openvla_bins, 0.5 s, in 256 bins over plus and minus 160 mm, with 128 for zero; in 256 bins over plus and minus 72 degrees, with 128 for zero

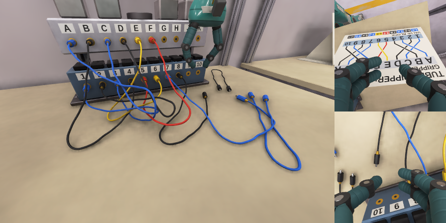R 95 -147 355, -3 82 57, -100 2 -8, 24, tips 0 -21 146, 12 20 146, -12 20 147. L -480 -77 -174, -1 82 57, -100 2 -4, 27, tips 0 22 146, 12 -21 147, -12 -21 147. Base. Head -20 35. Camera 199, 0 -81 -58

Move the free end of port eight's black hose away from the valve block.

152 148 145 129 149 140 52 128 127 128 128 128 128 128 129 128 128 128 128 128 128 128 54 128 128 128 128 128 128 128 128 128 128 128 128 128 128
